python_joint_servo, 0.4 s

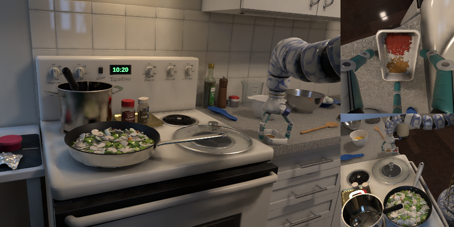R joints 101 9 -27 16 -47 -33 -79, 350 -788 20, 0 0 -100, 100 -2 0, 110, tips 0 -63 146, 55 31 147, -55 32 147. Torso joints 839. Camera 384 403 402, 31 -91 -28, -94 -33 5
arm.servo_j([1.768, 0.157, -0.465, 0.279, -0.814, -0.581, -1.383])
arm.gripper.move(0.110)
arm.move_thumb(0.000, -0.063, 0.146)
arm.move_index(0.055, 0.031, 0.147)
arm.move_middle(-0.055, 0.032, 0.147)
torso.move(0.839)

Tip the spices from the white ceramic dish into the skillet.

arm.servo_j([1.770, 0.158, -0.465, 0.277, -0.811, -0.580, -1.380])
arm.gripper.move(0.099)
arm.move_thumb(0.000, -0.056, 0.146)
arm.move_index(0.047, 0.027, 0.147)
arm.move_middle(-0.047, 0.027, 0.147)
